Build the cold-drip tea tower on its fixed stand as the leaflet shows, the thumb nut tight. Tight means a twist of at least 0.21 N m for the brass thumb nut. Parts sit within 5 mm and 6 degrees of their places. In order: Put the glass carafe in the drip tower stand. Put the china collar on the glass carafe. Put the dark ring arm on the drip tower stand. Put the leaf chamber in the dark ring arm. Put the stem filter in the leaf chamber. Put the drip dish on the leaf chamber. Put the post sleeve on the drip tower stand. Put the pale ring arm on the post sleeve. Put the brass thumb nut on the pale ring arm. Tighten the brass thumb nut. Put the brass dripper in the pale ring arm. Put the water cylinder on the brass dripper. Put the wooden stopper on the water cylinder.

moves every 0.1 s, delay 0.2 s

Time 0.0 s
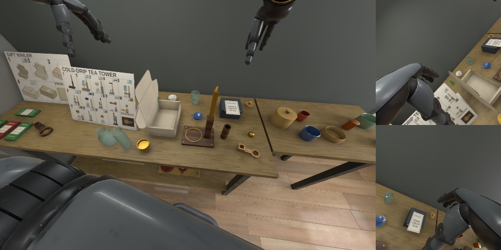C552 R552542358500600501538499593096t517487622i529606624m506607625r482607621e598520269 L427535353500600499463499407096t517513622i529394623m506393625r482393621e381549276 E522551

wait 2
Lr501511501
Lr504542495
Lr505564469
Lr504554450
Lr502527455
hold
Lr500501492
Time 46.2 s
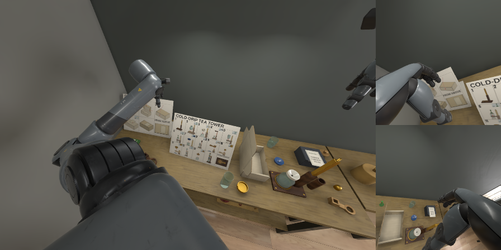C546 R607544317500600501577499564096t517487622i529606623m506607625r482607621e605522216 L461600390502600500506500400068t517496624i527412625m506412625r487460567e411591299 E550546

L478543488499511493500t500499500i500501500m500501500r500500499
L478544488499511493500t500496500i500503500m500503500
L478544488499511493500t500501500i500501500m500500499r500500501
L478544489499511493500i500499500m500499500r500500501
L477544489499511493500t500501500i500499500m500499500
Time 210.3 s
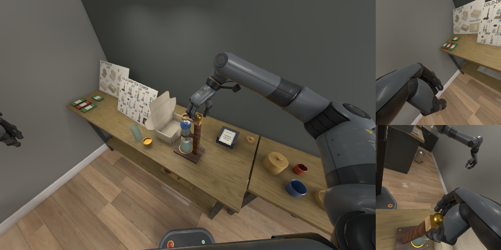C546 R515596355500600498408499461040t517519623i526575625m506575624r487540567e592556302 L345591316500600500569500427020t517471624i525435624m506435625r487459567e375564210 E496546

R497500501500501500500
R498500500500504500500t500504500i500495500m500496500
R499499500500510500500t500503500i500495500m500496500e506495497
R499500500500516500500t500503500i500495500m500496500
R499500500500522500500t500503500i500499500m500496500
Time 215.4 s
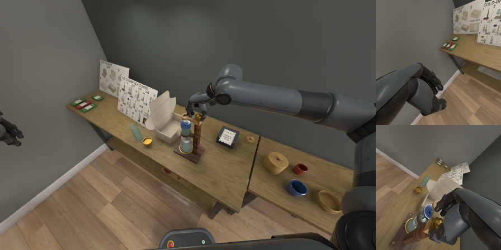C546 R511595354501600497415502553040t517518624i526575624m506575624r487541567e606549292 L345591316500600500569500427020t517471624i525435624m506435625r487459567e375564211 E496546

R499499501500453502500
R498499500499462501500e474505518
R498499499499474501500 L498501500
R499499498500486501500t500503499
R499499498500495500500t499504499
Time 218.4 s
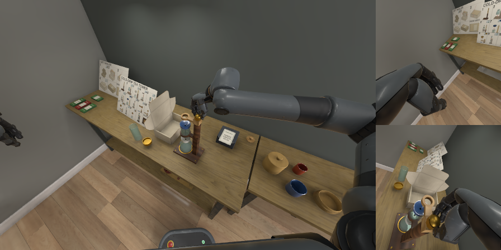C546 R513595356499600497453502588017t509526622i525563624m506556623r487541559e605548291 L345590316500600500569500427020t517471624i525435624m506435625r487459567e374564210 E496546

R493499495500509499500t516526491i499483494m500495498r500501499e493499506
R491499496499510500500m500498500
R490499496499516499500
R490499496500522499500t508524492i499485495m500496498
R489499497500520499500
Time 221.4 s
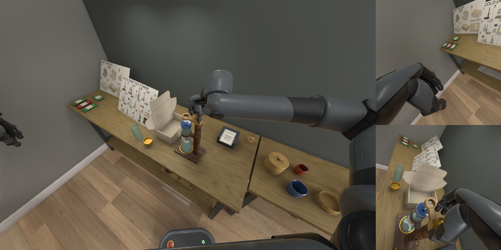C546 R511595354500600497454503589044t517517624i526576624m506579624r487540566e603548294 L345590316500600500569500427020t517471624i525435624m506435625r487459567e374564211 E496546

R498499501500454502500
R499499501500453502500 L499500498
R500500500500452502500t499501500
R500500500500453502500
R498500500500462502500t499502500
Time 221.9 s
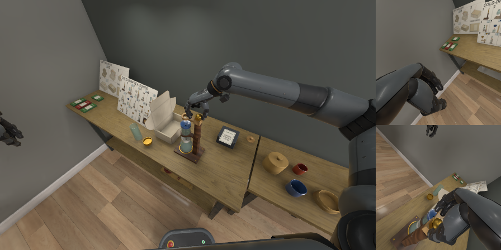C546 R511595354500600497402501520042t518517624i526575624m506575624r487541566e602549295 L345590316500600500569500427020t517471624i525435624m506435625r487459567e375564210 E496546

R498499500500474501500t499503499e480501513
R498499499500486500500
R498499499500494500500t499504499
Rt499505500
Rt499506500
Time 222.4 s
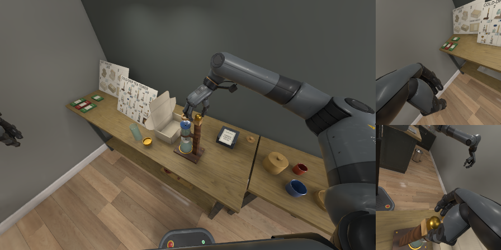C546 R511595354500600498407499462042t517516623i526575624m506575624r487541566e591553303 L345591316500600500569500427020t517471624i525435624m506435625r487459567e375564210 E496546

Rt499503500i500499500m500498500
R500499500t500501500i500496500m500496500
R501499500m500496500
R502500501500501500500t500501500i500496500m500496500
R503500501499504500500i500496500m500496500
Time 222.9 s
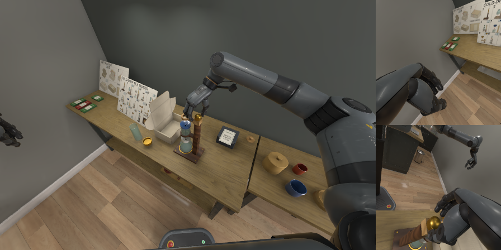C546 R511595354499600498408499461040t517516624i526573624m506572624r487541566e591553303 L345591316500600500569500427020t517471624i525435624m506435625r487459567e375564210 E496546

R504500501499509500500i500496500m500496500
R503500501500515499500i500496500m500496500
R502500501500522499500i500496500m500496500
R501500500500526499500i500496500m500496500
R501500500500527499500i500501500m500496500
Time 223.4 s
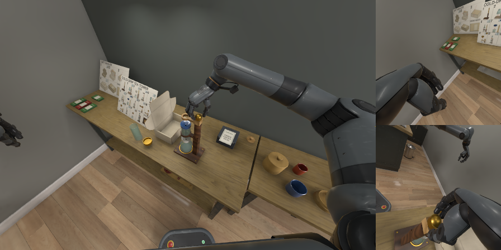C546 R513595355500600497402499479034t517517624i525567624m506566624r487541566e594553301 L345591316500600500569500427020t517471624i525435624m506435625r487459567e375564210 E496546

R500500500500528500500m500496500
R500500500500528500500t500505500i500499500m500499500e514488488
R501500500500528499500t501514498i499493499m500496498r500500498
R501500500500528499500t502524495i499488497m500492496r500500497 L501500500
R500500499500528499500t503529491i499485495m500487494
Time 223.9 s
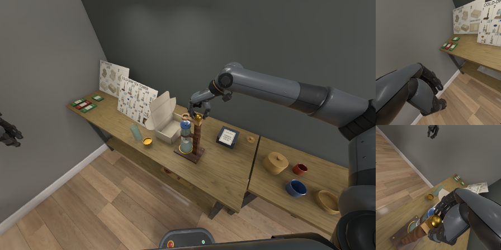C546 R513595355500600497405501531029t517519624i525566625m506563625r487541566e603549294 L345591316500600500569500427020t517471624i525435624m506435625r487459567e375564210 E496546

R500500499500528499500r500500497
R499499500500529499500t507529491i499484495m500485494r500500497
R499499500500529499500
R499500500500528499500t512528491r500500497
R500500500500522499500t513529491
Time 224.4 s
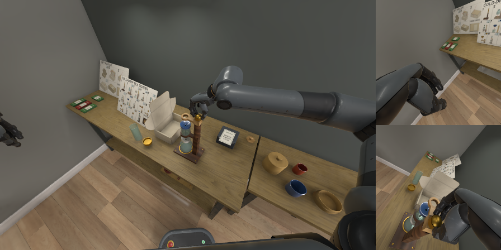C546 R513596355499600497435502576022t510524623i525563624m506562624r487541562e606546291 L345591316500600500569500427020t517471624i525435624m506435625r487459567e375564210 E496546

R502500501500515499500
R502500501500511499500t514530491i499488496r500501497
R501500499500510500500
R499500499500510500500
R498500498500510499500t512530490i499485495r500501499
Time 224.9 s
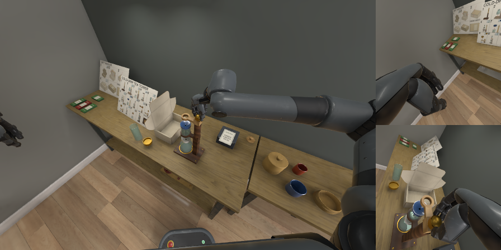C546 R513595356499600498462502593022t512523623i525562624m506560624r487541558e604547293 L345591316500600500569500427020t517471624i525435624m506435625r487459567e374564210 E496546

R498500498499510499500
R497500499499510499500e494499506 L498500499
R500500499500500500500t515530490m500488494r500501500 L500500499
hold
hold
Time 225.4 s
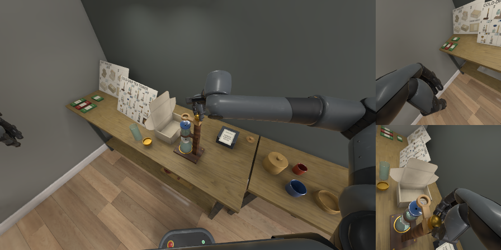C546 R513595356500600498477502597022t511523623i525563625m506560624r486542557e602548295 L345591316500600500569500427020t517471624i525435624m506435625r487459567e374564210 E496546

hold
L499500500
Rt514528491m500489495
R498500499500500500500t508514498i499492498m500494498
R498500499500499500500t500499500i500501500m500499500
R499499499500494500500m500501500
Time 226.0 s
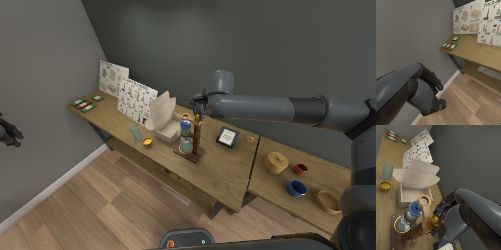C546 R513595356499600498472502596022t513524623i525563625m506560624r486543557e603548294 L345591316500600500569500427020t517471624i525435624m506435625r487459567e374564210 E496546

R499500499500487500500t500499500i500502500m500502500
R499500499500476500500t501499500i500502500m500502500
R500500499499465501500t501497500i500503500m500503500
R501499499500459502500t503493500i501509500m500513500r500498504
R500499500500457502500t503495500m500515499r500497506
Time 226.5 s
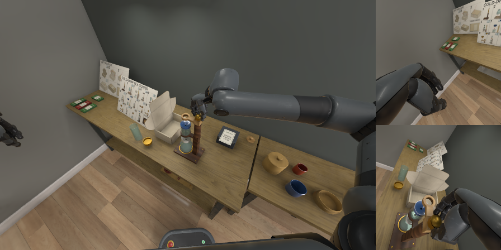C546 R513595356500600498446502584027t512521623i525566625m506563625r486543557e606547292 L345591316500600500569500427020t517471624i525435624m506435625r487459567e375564210 E496546

R500499501501462501500t503499500m500511499r500498507
R499499500501472501500t502502500m500503500r500499506
R500500500500484501500r500500504
hold
Rm500499500r500500501
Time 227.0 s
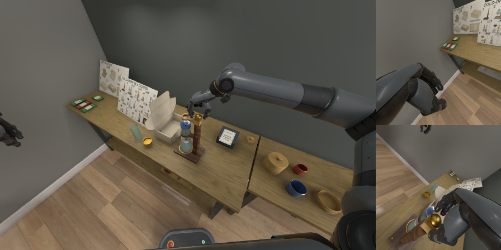C546 R513595355499600498405500533042t516517623i526575625m506576624r487540565e605548292 L345591316500600500569500427020t517471624i525435624m506435625r487459567e375564210 E496546

Rr500500501
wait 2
Rt501503500i500495499m500497500
Rt501505500i499493499m500495500
hold
Rt500504500i500496500m500495500
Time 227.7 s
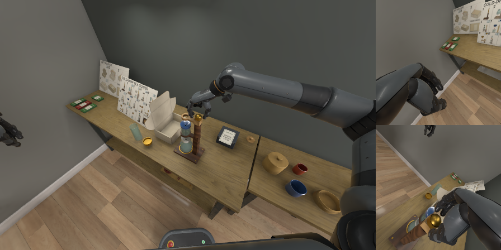C546 R513595355499600498405500531040t516518623i526574625m506575624r487540567e604548293 L345591316500600500569500427020t517471624i525435624m506435625r487459567e375564210 E496546

Rt500503500i500496500m500495500
Rt500503500
Rt500498500i500501500m500495500
R501500500m500495500
hold
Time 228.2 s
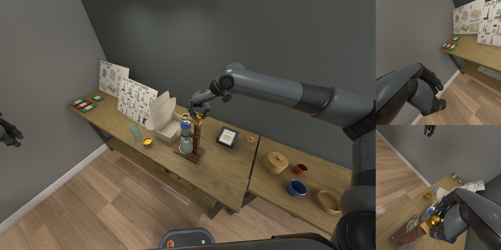C546 R513595356499600498405500531028t517523624i525567625m506567624r487540567e604548293 L345591316500600500569500427020t517471624i525435624m506435625r487459567e375564210 E496546

Rm500498500
Rt501513498i500494499m500495498r500500499
Rt502524494i499489497m500491495r500500497
Rt503530491i499485496m500487494
Rt502520494i499490497m500491496r500500497
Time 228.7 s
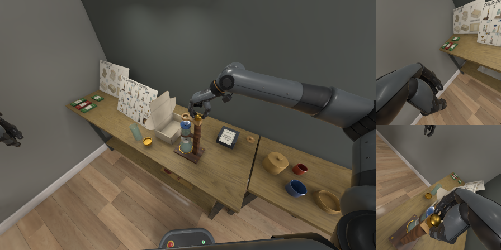C546 R513595356499600498405500531025t517524623i525567624m506563624r487540566e605548293 L345591316500600500569500427020t517471624i525435624m506435625r487459567e375564210 E496546

Rt502519495m500491497r500500497
R500500499500501500500t502520494i499488497m500490496r500500497
R500500499500504499500t502523493i499487497m500489496r500500497
R500500499500510499500t502524492r500500497
R500500499500517500500t503526492i499486496m500488495
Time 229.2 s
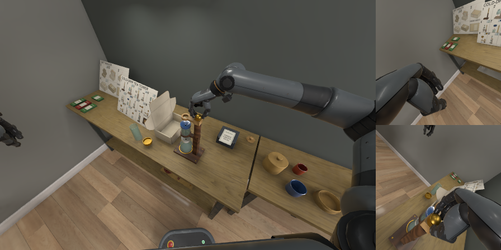C546 R514595356499600498405500532023t517526623i525567624m506562624r487540561e605548293 L345591316500600500569500427020t517471624i525435624m506435625r487459567e375564210 E496546

R500500499500523500500t504528490i499485495m500487494r500501497
R500500500499527499500t507528491m500486494
R500500500499529499500
R500500500500530499500t510527491r500501499e500497500
R500500499500530499500
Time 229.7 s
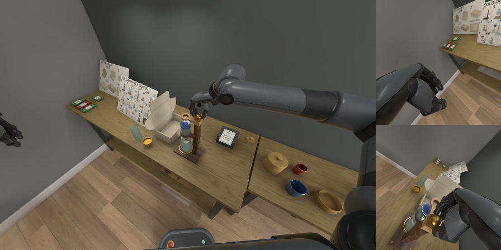C546 R513595355500600497425501566021t511527623i525566624m506562624r487541557e607546291 L345591316500600500569500427020t517471624i525435624m506435625r487459567e375564210 E496546

R497500497500530499500t511526491m500493497r500501499
R496500497500530499500
R494499497500529499500t512524491i499484494m500501500
R492499498500529499500
R491499498500529499500t508524491i499483495m500495498 L496502499
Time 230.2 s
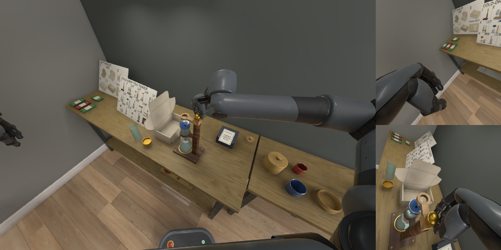C546 R515595356499600498473502596010t511532621i525566624m506552620r486542556e604547292 L344590316500600500569500427020t517471624i525435624m506435625r487459567e374564210 E496546

R490498498500529499500e477499518
R489498499499529499500 L496502499
R489498500499529499500t511522493i499484496m500495499
R490498499500528499500
R490499498500524499500i499486496m500492497
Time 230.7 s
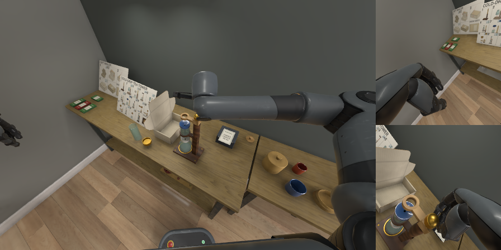C546 R515595356499600498529503596000t506540619i525561623m506549619r486542556e594547300 L344590316499600500569500427020t517471624i525435624m506435625r487459567e374564210 E496546

R490500498500519499500t512516494i499485495m500489495e480496511 L497502500
R490500498500510500500t513516494m500487495e488493506
R489500498499503500500t513516494m500486494 L496503500
R489500498499500500500t513517494i499486495
Rm500485492
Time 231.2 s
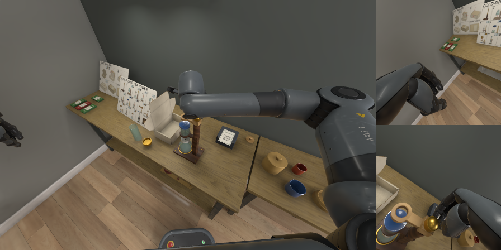C546 R515595356500600498560502580000t506545618i524556624m506554624r486542556e585547306 L344591316499600500569500427020t517471624i525435624m506435625r487459567e373564210 E496546

R488500498m500485493
R486500497500497501500t510507498i500495497m500494496r500499503
R483501496500494501500t507489503i501509500m500510500r500498507
R481501494499488501500t510474505i502517501m500515500r500499507
R480501494499480501500t511470505i502517500m500516500r500500507
R481501495499467502500t513464506i501513500m500512500r500500505
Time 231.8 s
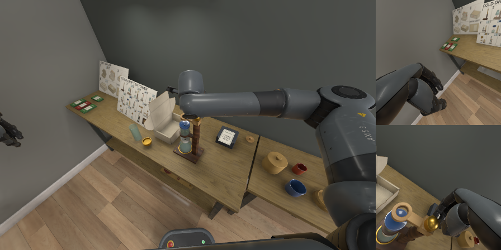C546 R514595356500600499557501582000t506546618i525559624m506557624r487541559e585547306 L344590316499600500569501427020t517471624i525435624m506435625r487459567e373564210 E496546

R486506497499457501500t516468504i500505500m500507500e528498483
R496503501500453501500t506488501i500501500e533497478
R504500500500453502500t499502500i500499500e532496476 L504498502
R506499498500453503500t497508500e527494477 L506497502
R504499498500453503500t497508500i500499500
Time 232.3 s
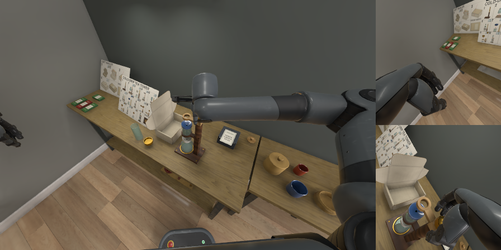C546 R511596354501600497497503600049t520510623i526576625m506575625r487541567e599546299 L345592316500600500569500427020t517471624i525435624m506435625r487459567e376564210 E496546

R500499500500453502500
R498499502501454502500
R498499502501456502500 L498501500
R500499501500456502500 L500500499
R501499500500455502500
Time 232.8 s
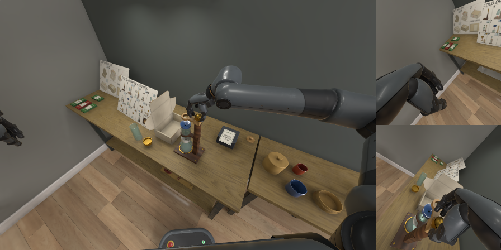C546 R511595354501600498420502560040t517518623i526575625m506575625r487541567e606544291 L345591317500600500569500427020t517471624i525435624m506435625r487459567e375564211 E496546

R499499500500454502500 L500500499
R497500500499461502500
R497500500499473501500t500502500 L498501500
R498499500500485501500e488500508
hold
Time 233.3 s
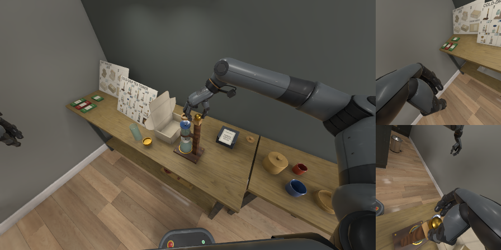C546 R511596354500600498401499484042t517516624i526575625m506575625r487541567e596550299 L345591316500600500569500428020t517471624i525435624m506435625r487459567e374564210 E496546

R499499499500498500500t499505500
R499499499t499506500
Rt500503500i500498500m500498500
R499499500t500502500i500495500m500495500
R501499501t500501499m500495500
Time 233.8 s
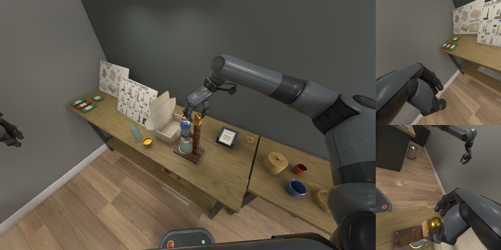C546 R511596354500600498404499471042t517516624i526575625m506575625r487541567e593550302 L345591316500600500569500427020t517471624i525435624m506435625r487459567e374564210 E496546

R502499502500501500500i500495500m500495500
R502500502500503500500i500495500m500495500
R503500501500509500500i500495500m500495500
R503500501500515500500i500495500m500495500
R503500501500521500500i500495500m500495500 L501499500
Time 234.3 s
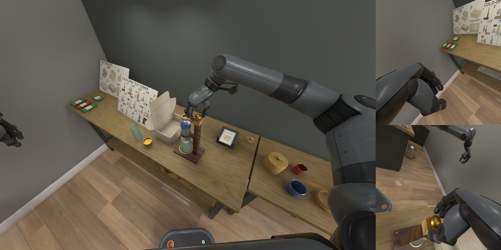C546 R512596355500600498404499473035t517517623i525568625m506568625r487541567e594550301 L345591316500600500569500427020t517471624i525435624m506435625r487459567e375564210 E496546

R502500500500526499500i500499500m500495500
R501500500500528499500m500495500
R501500500500528500500t500507500i500496499m500497499r500500499
R501500500500528500500t501517497i499491497m500493496r500500497
R501500500500528499500t502527494i499486496m500489494e508488491
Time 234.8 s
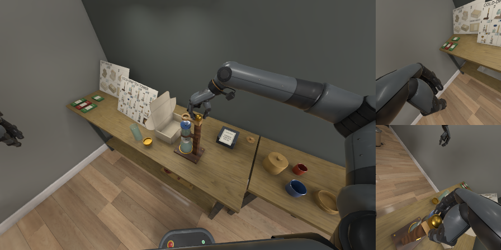C546 R513596355500600498401500515030t517517623i525565625m506563625r487541567e602547295 L345591316500600500569500427020t517471624i525435624m506435625r487459567e375564210 E496546

R501499500500528499500t503528492i499485495m500486493r500500497
R501499501500528499500t506528492i499484495m500484493r500500497
R501500501500529499500t508528492i499484495r500500497
R501500500500529499500t510528492r500500497
R500500499500529499500t511529491r500500497 L500500499
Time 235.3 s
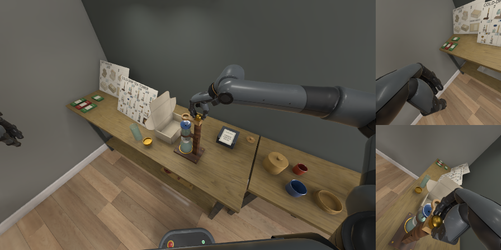C546 R513596355500600497422501563023t512523623i525562624m506562624r487541563e606543291 L345591316500600500569500427020t517471624i525435624m506435625r487459567e375564210 E496546

R501500500500529498500
R502500500500529498500t511530491i499487495m500484493r500501497
R503500501500529499500
R505500501500524499500t510529491i499489496m500481492 L502499500
R506500501500516499500m500481491r500501499e492497506
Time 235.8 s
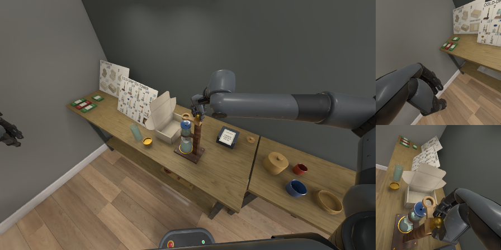C546 R512595355499600497465502594022t513523623i525559624m506564625r487541559e604544293 L345591316500600500569500427020t517471624i525435624m506435625r487459567e375564210 E496546

R507501501500512499500t502524492m500479491
R508501500499511499500t498523492i499490497m500475489r500501499
R509500499499511498500 L504497500
R509501499499511498500t495520493m500474488
R510501499499517499500
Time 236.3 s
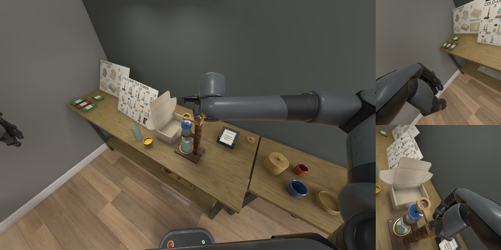C546 R512595355498600498495502600010t524532622i524553623m506564626r486543557e600544297 L345591316500600500569500427020t517471624i525435624m506435625r487459567e376564210 E496546

R510501498499525499500t496522492i500495498m500476488
R511502498499523498500t499523491i499493497m500479491
R511502496499516498500 L504497498
R511502495499512498500
R511502496498511498500
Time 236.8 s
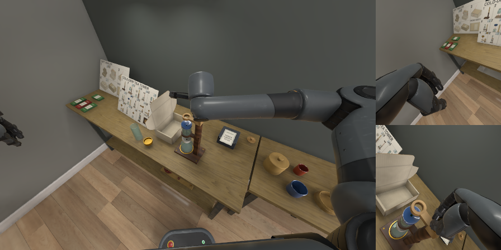C546 R512595356498600499526502596004t522535622i524548621m506564626r486543556e594545301 L346592316500600500569500427020t517471624i525435624m506435625r487459567e376564209 E496546

R511502496498510499500
R510502495498511499500
R510502495498514498500e491499505 L504496497
R510502495498518498500e489498506
R510502493499514499500
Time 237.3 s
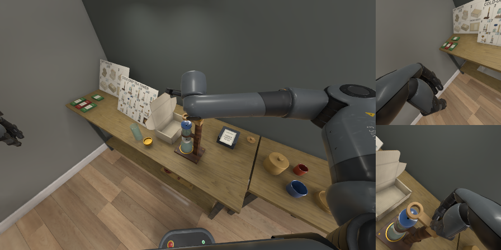C546 R512595356498600499544502590005t521535622i524547621m506565627r486543556e589546304 L345592316500600500569500427020t517471624i525435624m506435625r487459567e376564210 E496546

hold
L504496495
R508502491 L504496494
hold
R504498496500500500500 L503496496
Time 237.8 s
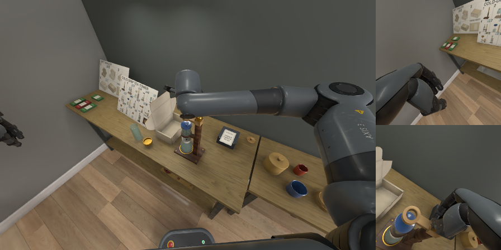C547 R512595356498600500559501581001t523539620i524550622m506564627r486543556e586545305 L345592316500600500569500427020t517471624i525435624m506435625r487459567e376564209 E496546

hold
Rt498518493i499489496m500477490
R504499494
R503499494i499488495m500477489
Rt498518492i499486494m500477488 L502498496
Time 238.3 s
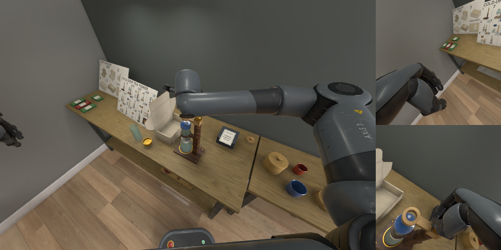C546 R511595357497600501558501581000t522539620i524551623m506561627r486543556e584546306 L345591316500600500569500427020t517471624i525435624m506435625r487459567e375564209 E496546

Rt498518492m500477489
Rt498517492i499486494 L501498496
Rt497512494i499491496m500482491r500500501
Rt496495500i501507500m500498495r500499505
Rt495477502i502521502m500513497r500498508 L502498497
Rt494472503i502524502m500519497r500500507
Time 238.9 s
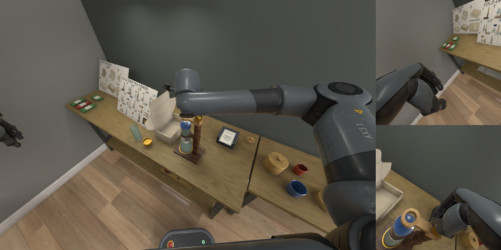C547 R511595358498600501559501581000t522541620i524552624m506559628r486543556e584545306 L345592315500600500569500427020t517471624i525435624m506435625r487459567e375564209 E496546

R502500493t493467504i502522501m500520499r500499505
R502501497500500500500t494475501m500511499r500499504
Rt499494500m500503500
Rt500503500i500501499
R501494499497500498500t501507501
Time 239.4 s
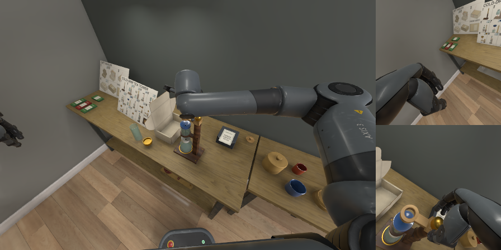C546 R512595357498600501559501581052t516511623i526578626m506579624r487541565e584546307 L345591316500600500569500427020t517471624i525435624m506435625r487459567e375564211 E496546

R503483496497501498500m500499500e498488500
R503483496e502486498
R503492497t500502500i500499500e502491498 L500499499
hold
R500500501
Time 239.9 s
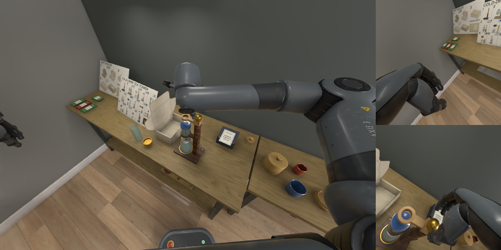C546 R513590356499600498560502580048t516514624i526579625m506578624r487540567e584542306 L345591316500600500569500427020t517471624i525435624m506435625r487459567e375564210 E496546

hold
hold
R501499499501499501500
R502500499502499501500
R501507499
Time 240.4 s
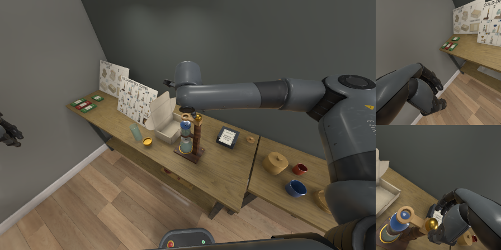C546 R513590356500600498560502580046t516515624i526578625m506578624r487540567e584541306 L345591316500600500569500427020t517471624i525435624m506435625r487459567e375564210 E496546

R500514500
R500515500
R500512500
hold
R500501500
